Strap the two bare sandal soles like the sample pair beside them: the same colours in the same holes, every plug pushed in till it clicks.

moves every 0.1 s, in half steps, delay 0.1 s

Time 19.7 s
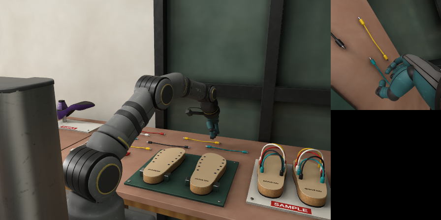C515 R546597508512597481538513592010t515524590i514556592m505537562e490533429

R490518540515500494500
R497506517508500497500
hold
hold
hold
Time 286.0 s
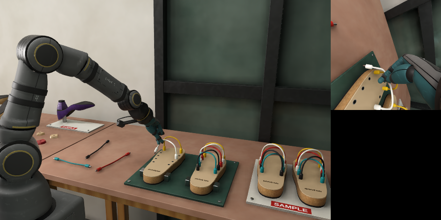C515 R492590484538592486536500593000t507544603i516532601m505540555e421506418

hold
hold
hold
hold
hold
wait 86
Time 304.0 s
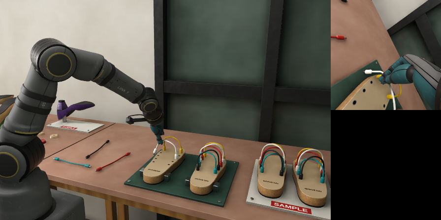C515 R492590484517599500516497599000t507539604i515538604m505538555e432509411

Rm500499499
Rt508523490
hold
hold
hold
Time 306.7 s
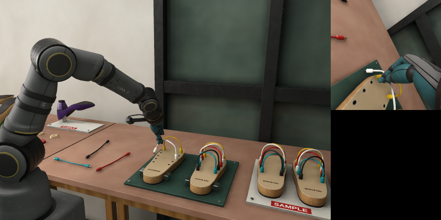C515 R492590484517599500516497599000t507542603i516533602m505540554e432509411

Rm500499499
hold
hold
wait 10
R494494499
R487488499
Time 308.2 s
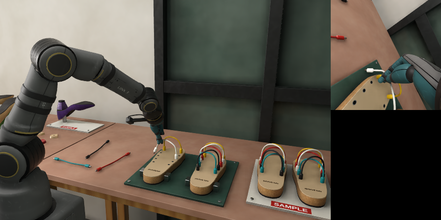C515 R492590484517599500516497599000t507543603i516533602m505540554e432509411

R474478502
R462472508t509520491i503487492m500499500
R449472525t507511495i501494496
R445476543t506495500i498509502m500498503
R451486551t506483502i497519504m500496506
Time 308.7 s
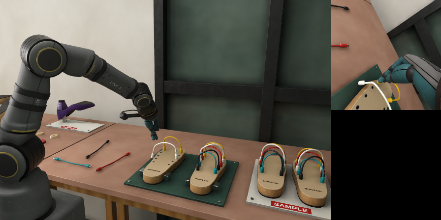C515 R486586486517599500516497599000t507544603i516533602m505540554e425506411

R464492546t505481502i497520504m500498506
R483498530
Rt505487503m500499503
R498500504m500499502
Rt501498500m500500501
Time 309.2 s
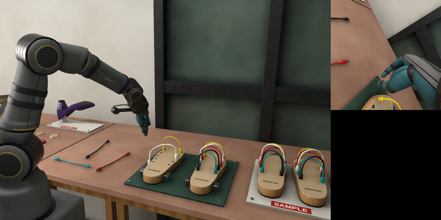C515 R479584494517599500516497599005t512527604i513552605m505537561e423506414

Rm500500501
hold
Rt500496501i499506501
Rt500486502i499517502
Rt500474501i499528500
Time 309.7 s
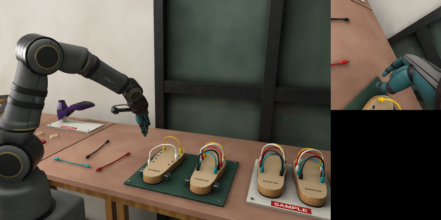C515 R479584494517599500516497599011t512523605i513556606m505536563e423506414

Rt500470498i500529497
R501500502t500477497i501520497
hold
hold
hold
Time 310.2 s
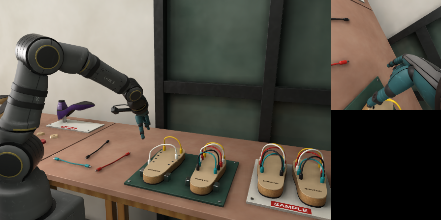C515 R479584494517599500516497599060t512490603i513589604m505536563e423506414

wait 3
R501502502502500496500t501503501i500492501
R500504503506498491500t501508501i500486494
R498508504509496486500t501511497i500485490
R498510504510494480500t500513491i500488487
R498512501509494476500t499511487i500490491
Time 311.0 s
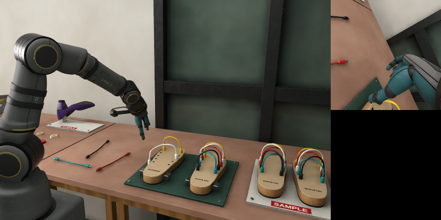C515 R478585495524597505513492599039t513502602i513571595m505536563e422505413

R497514500510496473500t500510489i501490496
R498516497506498471500t500511493i501491499
R500518493503502470500t501511497i501493500
R500518490499504468500t501510499i501495500e511504482
R499520486495506466500t501508500e501500494
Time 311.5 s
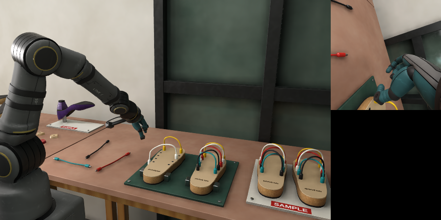C515 R479588494542590509510485598019t514516590i514559591m505536563e423505409

R497520482489506466500t500499500i500497499m500500499e487496512
R496522478483508467500t500496500i500498500m500501500
R497524470478510467500t500501500m500501500
R497524465473512467500m500500501
R496522461469512468500
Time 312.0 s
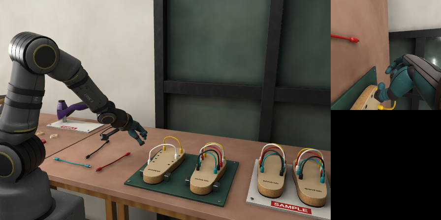C515 R479593489564577498512492599015t514519591i515556591m505537562e421505411

R495524456463514470500t500501499i500498499
R493526453457514472500t501505498i501493498m500500498
R492526452454512474500t500501500i500499500m500500499
R493528453455510479500t501505499i501496499m500500499
R499530458463508483500t500500501i499503501m500500501
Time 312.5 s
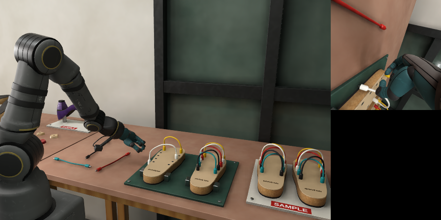C515 R478597478578556472522517596008t514524590i515552590m505537562e422506415

R505526474476506491500
R508520487e536516506
R506512495e524510502
R504506499e513506501
hold
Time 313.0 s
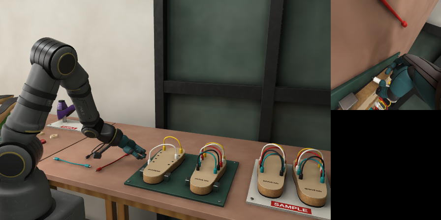C515 R479602473580547462527529592009t514524591i515555591m505537562e429509418

hold
R500500500500500500500
R502500499
R509506496
R518512491501500502500
R524514489
R526512491t500503500i500498500
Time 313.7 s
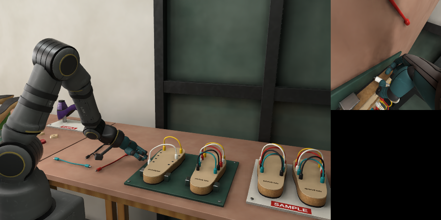C515 R481603472580547462527529592009t514524591i515555591m505537562e431509418

R522508493t500505500i500496500
R518504494i500495500
R512502496i500495500
R506500498i500495500
Rt500501500i500495500
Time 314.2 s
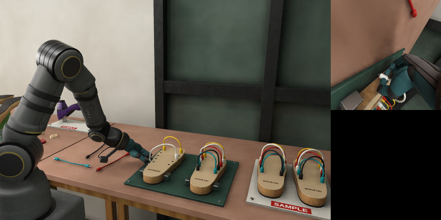C515 R485604471580547462527529592002t514528591i515549592m505537562e433510417

Rt500500499i500497499
Rt501507495i502492495m500500498
Rt502513492i503488491m500500497
hold
R500498500501500502500t502513494i503487493m500500497
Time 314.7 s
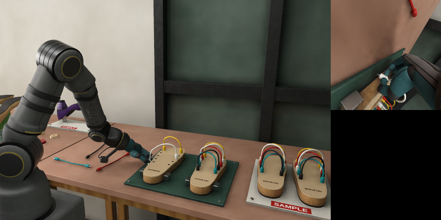C515 R485604471580547462527528592000t515529589i516547591m505537560e433510417

R500488500503498500500t501509497i502491496
R500474500504496499500t501509496m500500497
R505458504509490498500
R508448507512484499500i500491494m500500497
R510450510514480499500
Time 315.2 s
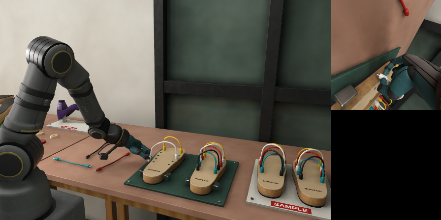C515 R485600471581549467523525594000t515529590i518547592m505537557e428508416

R510462510512482499500
R508480507507488500500m500500498
hold
hold
Rm500501499
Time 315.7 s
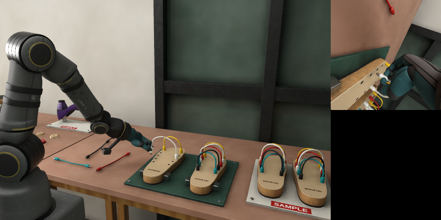C515 R487593473584550479514519597000t515529590i515547592m505537553e418504413

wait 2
R502500503502496499500t502512494i503489493
R506498508506492498500t502512493i503488492
R510498517509484496500t502513493i503487492
R515496524514476492500
R519498529516470491500e546512478
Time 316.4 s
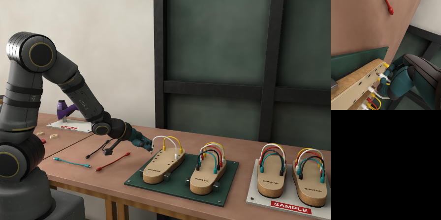C515 R487593475585549484510516598001t515529590i515547592m505538553e419505413

R521498532517468490500
R524500532517470490500t501515491i503486490
R528504531516474491500t502518490i504483488
R525506527512478493500t502516491i504485489
R520506520509484496500t502513493i503487492
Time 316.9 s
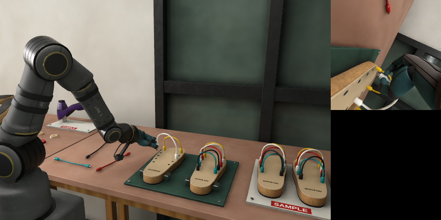C515 R493593483590543510487503599000t515529590i516547592m505538553e434510407

R511502512
R506500505t501513493
R504500502502498499500
hold
hold
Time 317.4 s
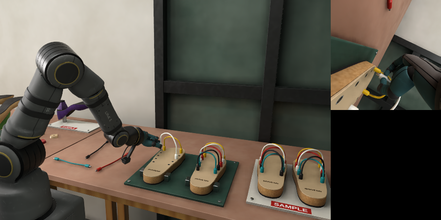C515 R495594485590541517482500598000t515529590i515547592m505538553e438512405

R501508502497500500500
R500516503496500498500
R500520503
R500518500
R500514500
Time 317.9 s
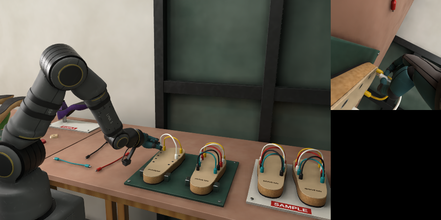C515 R495596485590541516482501598000t515529590i515547592m505538553e440513406

R500514500
Rt502514492i503486490
Rt503517490i504483487
Rt504519488i505481485
Rt504522486i505479482
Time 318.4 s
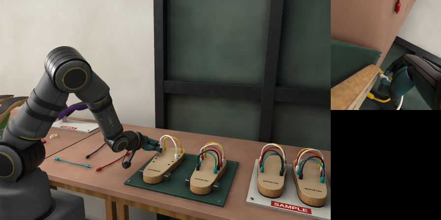C515 R495598485590540516481501598000t514529590i515547592m505538553e442514406

Rt505524484i506478480
R500504497t506526481i507476477
R502506496
R502508496
R502512496
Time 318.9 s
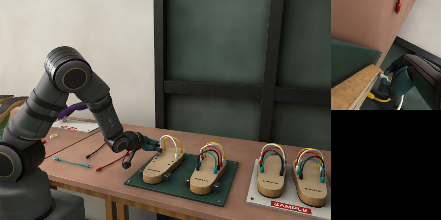C515 R495598485590540517481501598000t514530590i515547592m505538553e442514406

R502516496
R502520496
R499522496
R499520496
hold
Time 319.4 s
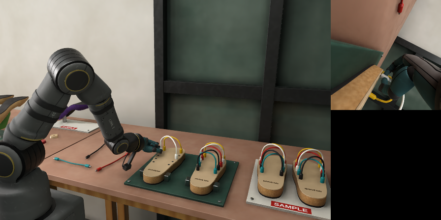C515 R495599485590540517482501598000t513531590i515547592m505538553e444516406

hold
R499510496
R499508496
R499510496
R499514496
R499518496
R501520494
hold
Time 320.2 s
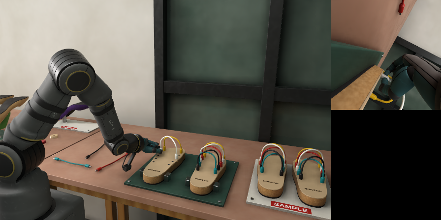C515 R495600485590539517482501598000t512531590i515548593m505538553e444516406

hold
hold
R502508499t503513492i503485490
R501502502t501500500i500499500e498500497
R501498502t500499500i500501500e496498495
R500496500t501498500i500502500
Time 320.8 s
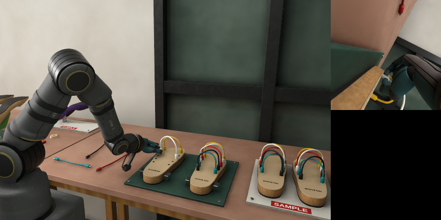C515 R495600485590540516482501598000t511530590i515548593m505538553e444516406

R489492498t501498500i500502500
R475482496498500501500t500497500i499502500
R464452494499500513500t501494500i499507499m500499504
R462426496498498524500i499505499m500499506
R469428495496500528500t502497500m500499507
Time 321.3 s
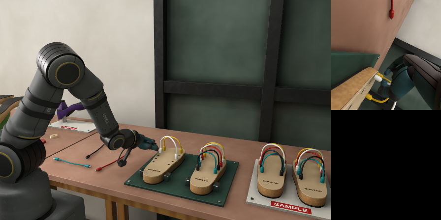C515 R490594484588544517481501598007t512525590i515554592m505537555e438512406

R480446497495500524500m500500505
R490464497495500521500t501500501m500500504e430482507
R496468498496500518500e458492494
R499476498497502512500e479496488
Re493498490
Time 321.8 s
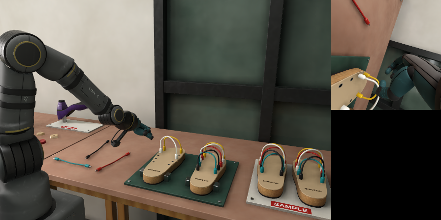C515 R486584483579559514481501598010t514524591i514556592m505536562e415504406

hold
hold
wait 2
R500500503
R499500506 B498498500
R499500508 B497497500
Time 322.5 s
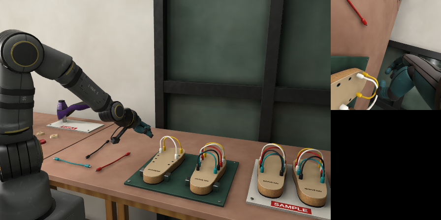C515 R486583483579560514482501598010t514524591i514556592m505536562e415503405

R499500508 B496496500
R495500514 B495496500
R496500518 B494495500
R494500519 B494495500
R495500524 B493494500
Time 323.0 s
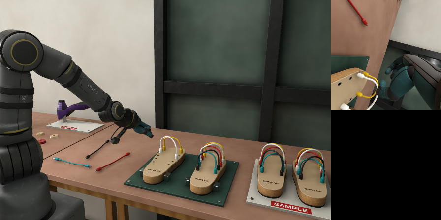C515 R486583483579560514482501598010t514524591i514556592m505536562e414503406

R493500525 B492493500
R493500528 B491492500
R491500529 B490491501
R491500532 B490491501
R491500532 B489491500
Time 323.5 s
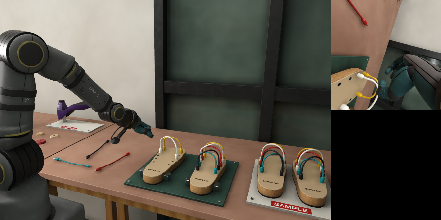C515 R486583483579560514481501598010t514524591i514556592m505536562e420504401

R491500534 B489490500
R489500536 B488490500
R490500537 B488489500
R488500538 B488489500
R490500540 B488489501
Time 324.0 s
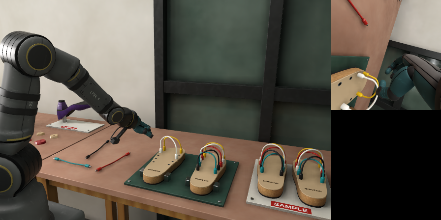C515 R486583483579560514481501598010t514524591i514556592m505536562e424505397

R490500540 B487489501
R488500541 B487489500
R488500538 B487489500
R490500540 B487489500
R490498540 B487489500
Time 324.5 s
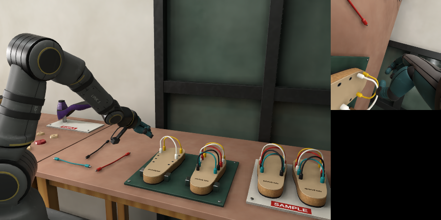C515 R486583483579560514481501598010t514524591i514556592m505536562e430506393

R488500538 B488489500
R488500538 B488489501
R490500537 B488490501
R491500534 B489490500
R489498533 B490491500
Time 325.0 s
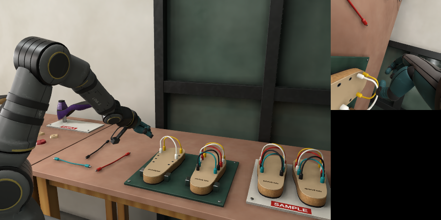C515 R486583483579560514481501598010t514524591i514556592m505536562e435508390

R491500532 B490491500
R491500529 B490492500
R493500528 B491492500
R493500525 B492493500
R495500524 B493494500
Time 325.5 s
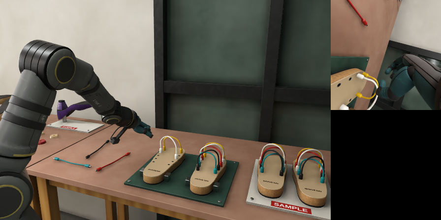C515 R486583483579560514481501598010t514524591i514556592m505536562e439510387

R494500519 B494495500
R496498518 B495495501
R496500515 B496496501
R498500511 B497497500
R497500510 B497498500
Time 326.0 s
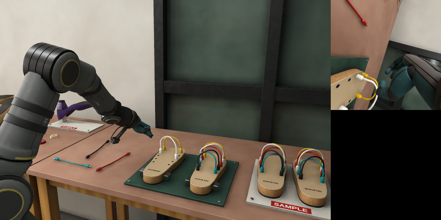C515 R486583484579560515481501598010t514524591i514556592m505536562e441511386

hold
hold
hold
hold
hold
R498500501505504504500t500499500
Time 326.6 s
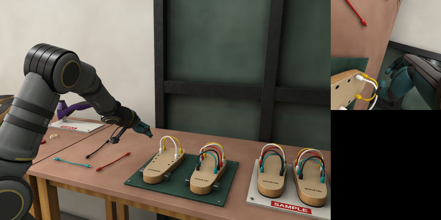C515 R485583484579560515481501598010t514524591i514556592m505536562e441512386

R495502504510508507500
R491504504519516513500
R486506505527524517500
R483508507534530522500
R482508509538532524500
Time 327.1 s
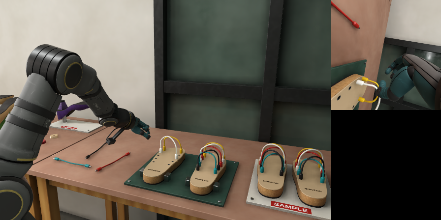C515 R483584485575565514492488599010t514523591i514556592m505536562e442512387

R482510509541532525500
R479512508541534525500
R479512508542534526500
R479512508542534526500
R480512507542534526500
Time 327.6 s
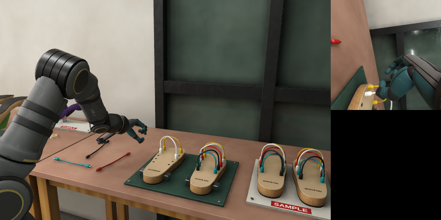C515 R478587487564575518525458587010t514523591i514556592m505536562e445516391

R480512507542534526500e517522523
R480512507542534526500
R480512507540536528500
R480514507540536528500
R480514507540536528500
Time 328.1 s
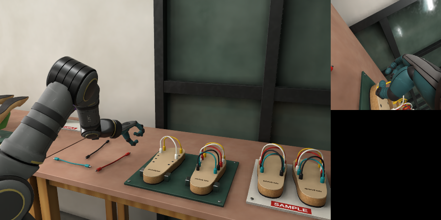C515 R473590489553580527556443560010t514523591i514556592m505536562e448520396

R479516508541534525500
R478516507541534525500
R479516505541534525500
R479516505542534526500
R480516507542536526500
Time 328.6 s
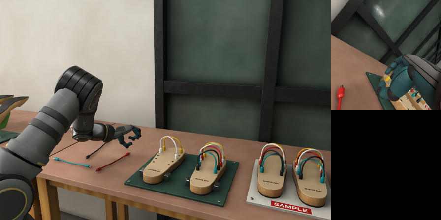C515 R468594491546580539579443524010t514523591i514556592m505536562e448526403

R479518508542534526500e507536530
R478518507542534526500
R479518505542534526500
R479518505540536528500
R480520507540536528500
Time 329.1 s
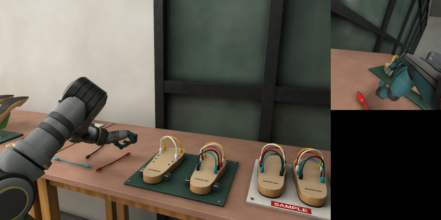C515 R463597492542575551590458489010t514523591i514556592m505536562e449532408

R478520507539534526500
R478520507541534525500
R478520507541534525500
R479518508541534525500
R484516505534528522500
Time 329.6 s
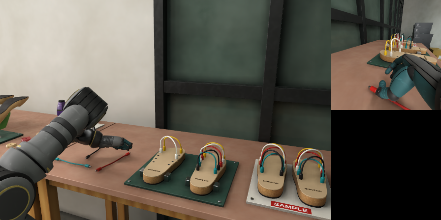C515 R458601494542567562589485456010t514523591i514556592m505536562e448539413

R488512504525520517500
R493506500514512509500
hold
R500500500
hold
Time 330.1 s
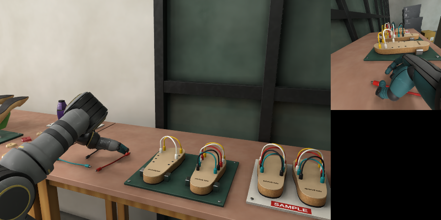C515 R456603495544561566583500444010t514523591i514556592m505536562e447543416

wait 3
R502498499
hold
hold
R510510510
R518522521500498500500
R520534527
R516536525t501503500i501497500
